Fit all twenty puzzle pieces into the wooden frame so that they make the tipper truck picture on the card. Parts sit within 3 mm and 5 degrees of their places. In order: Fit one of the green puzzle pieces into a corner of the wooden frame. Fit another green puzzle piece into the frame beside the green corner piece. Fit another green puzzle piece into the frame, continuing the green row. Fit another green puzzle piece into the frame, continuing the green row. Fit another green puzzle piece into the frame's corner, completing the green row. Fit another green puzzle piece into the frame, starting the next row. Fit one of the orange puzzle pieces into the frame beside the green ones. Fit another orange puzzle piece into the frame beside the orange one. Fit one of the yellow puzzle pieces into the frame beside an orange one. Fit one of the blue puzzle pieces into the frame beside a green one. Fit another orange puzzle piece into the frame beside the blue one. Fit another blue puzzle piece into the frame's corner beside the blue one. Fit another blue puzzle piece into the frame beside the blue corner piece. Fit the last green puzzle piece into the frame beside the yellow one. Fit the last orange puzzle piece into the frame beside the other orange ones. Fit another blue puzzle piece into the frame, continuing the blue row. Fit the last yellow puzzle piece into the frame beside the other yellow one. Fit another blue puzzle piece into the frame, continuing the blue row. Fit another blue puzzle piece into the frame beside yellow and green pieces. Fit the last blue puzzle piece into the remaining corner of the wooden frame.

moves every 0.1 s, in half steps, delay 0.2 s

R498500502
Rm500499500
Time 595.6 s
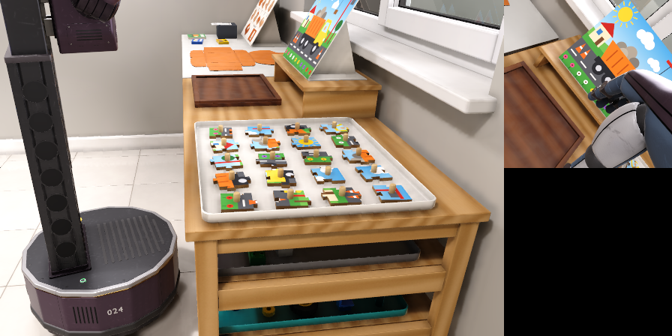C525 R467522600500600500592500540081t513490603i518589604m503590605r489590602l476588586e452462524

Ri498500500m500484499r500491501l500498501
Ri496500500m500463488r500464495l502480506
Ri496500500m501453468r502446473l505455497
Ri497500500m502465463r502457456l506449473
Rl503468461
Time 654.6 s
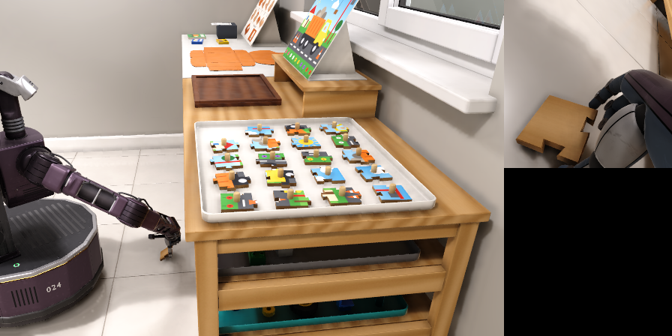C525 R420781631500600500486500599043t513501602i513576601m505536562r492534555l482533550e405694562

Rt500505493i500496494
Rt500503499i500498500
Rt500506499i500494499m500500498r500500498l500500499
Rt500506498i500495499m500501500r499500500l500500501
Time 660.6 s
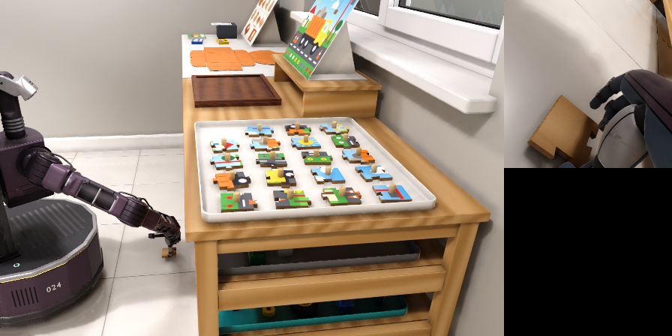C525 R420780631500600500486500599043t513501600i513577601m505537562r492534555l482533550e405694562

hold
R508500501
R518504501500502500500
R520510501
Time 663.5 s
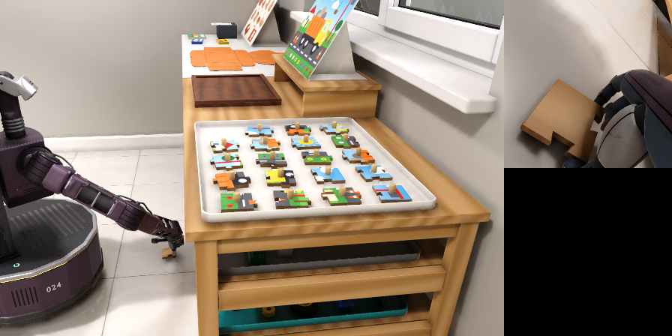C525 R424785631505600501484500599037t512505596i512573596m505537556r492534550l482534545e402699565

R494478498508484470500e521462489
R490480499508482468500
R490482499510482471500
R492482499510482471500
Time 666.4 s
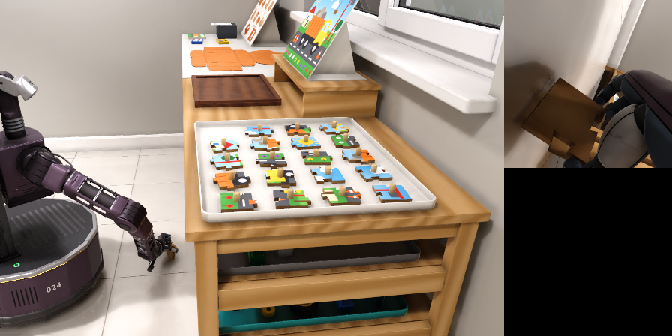C525 R424778632574544551443500582037t513505596i513573596m505537556r492535550l482534545e403697561

R494502496
R490500493
R489500491t502505500i500496500
R489502491
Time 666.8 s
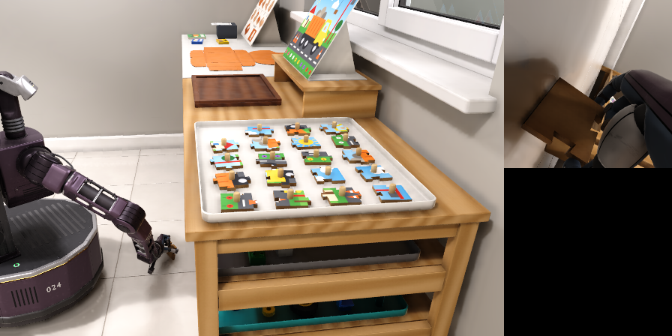C525 R423778632575541553442500582037t512505596i512573596m505537556r492535550l482534545e402699561

R489500491
R487502491
R487502491
R487502491
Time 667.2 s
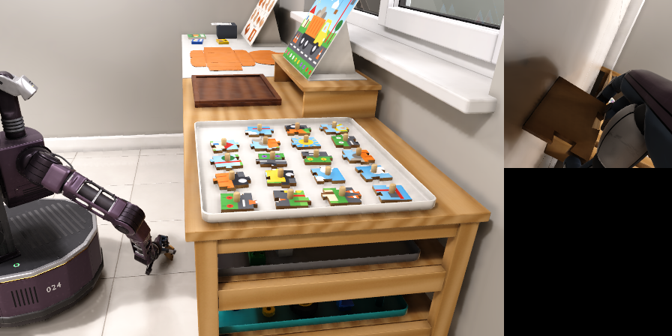C525 R421778631575541553442500582035t513507596i512571596m505537556r492535550l482534545e402699559

R487502491
R488504493
hold
hold
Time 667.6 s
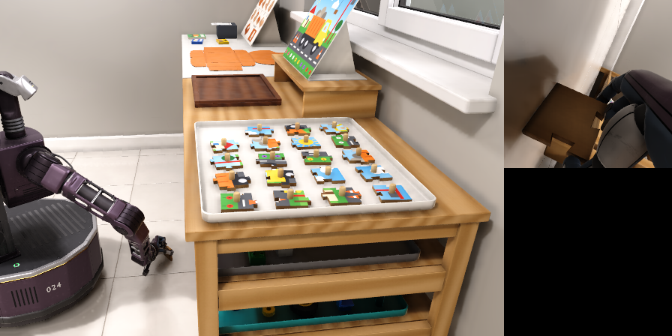C525 R419778629575541553442500582035t513506596i512571596m505537556r492535550l482534545e402699557

hold
R496502500
R494500498
R492500496
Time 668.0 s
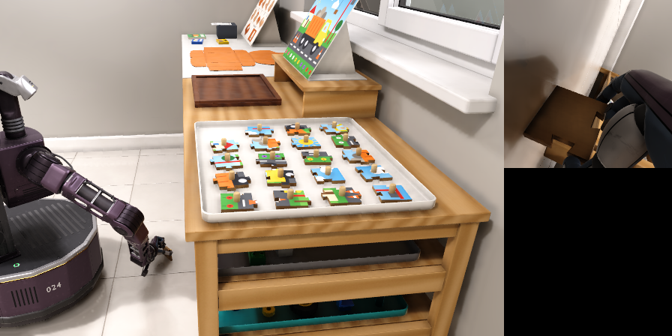C525 R418778628575541553442500582035t513506596i512571596m505537556r492535550l482534545e401699557

R490502495t500503500i501498500
R488502493
R488502493
R490502493
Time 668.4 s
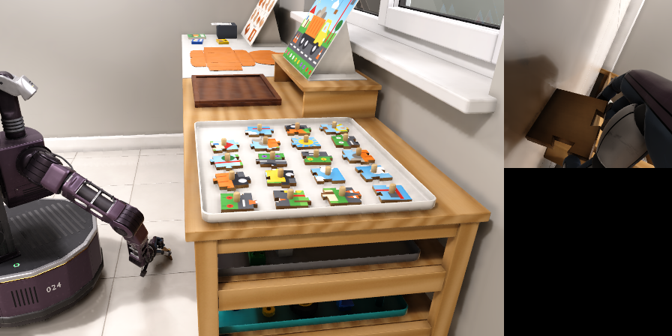C525 R417778628574541553442500582034t513507596i512570596m505537556r492535550l482534545e401699556

R490502493i500499499
R491504491
R490504493t500497499i500503499m500500502r500500502l500500502
Rt499498500i500502500m500500506r500499506l500499505
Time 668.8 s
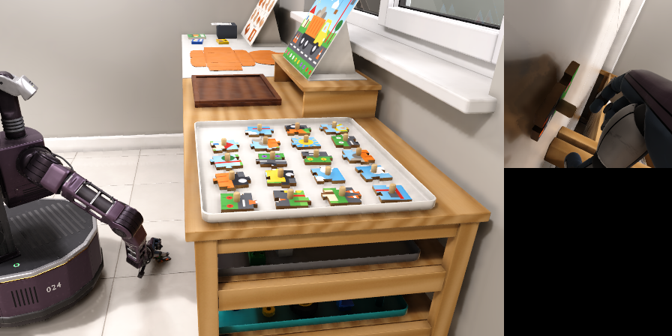C525 R415779626575541553442500582031t513509596i513569596m505537556r492535550l482534545e401699555

Rt499501499i500499499m500500504r500499503l500499503
Rt500498499i500501499m500500503r500500502l500499502
R500492500t501509495i501491497m500500502r500500502l500500501
R500482500t501509496i501491498
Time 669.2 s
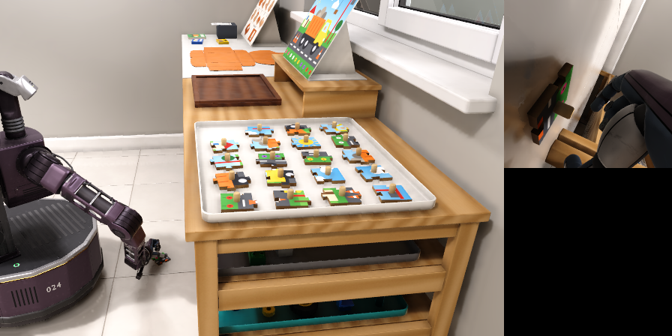C525 R413780625575541553442500582033t513508595i513570595m505536560r492534554l482533549e401700554

R500466500498500504500t501509497i501491498
R500450502493500510500t500503499i500494499
R502442500489500515500i500496499
R502444500487500519500
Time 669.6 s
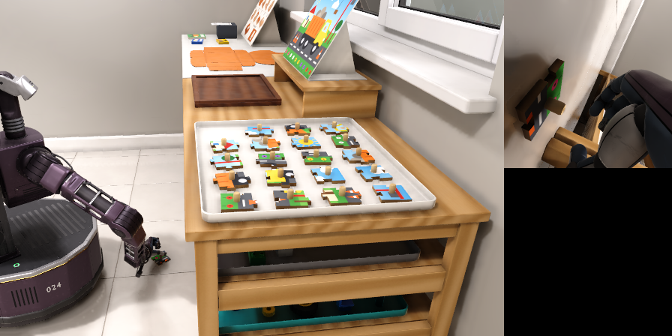C525 R413776625574542552442500582020t514516591i514561592m505536562r492534556l482533550e402697552

R502454502487500517500t500502500i500499500
R500468502489500515500t501504500
R500482502493500510500t500501500i500499500
R500492500t501503499i501496499m500500498r500500498l501500499
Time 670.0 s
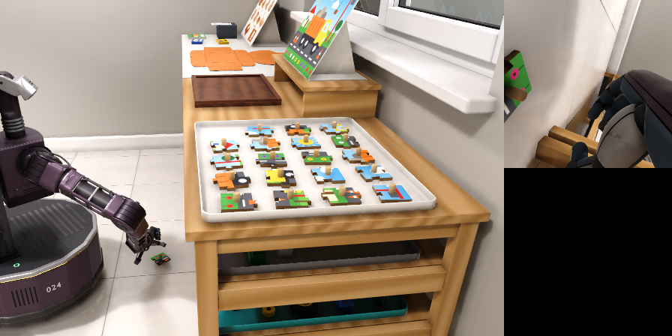C525 R414766625569554548443500582017t514518591i514557591m505536562r492534556l482533550e406687546

Rt500501500i500499500m500501500r499500500l501500500
Rt500503499i500498499m500500499r500500499
Rt500501500i499502500m500500501r500500501l500500501
hold
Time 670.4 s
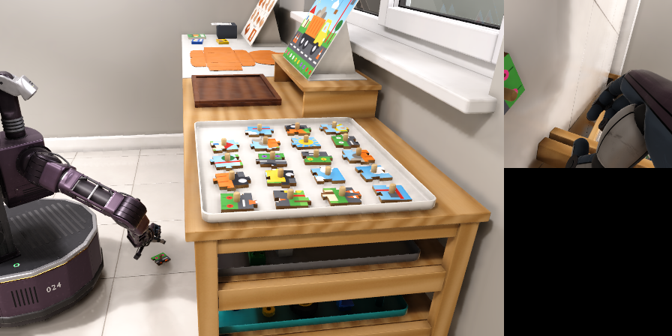C525 R414764625566559546443500582012t514521590i515555591m505537561r492534555l482533549e407684546

Ri500502501
R498500502
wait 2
R500500500
hold
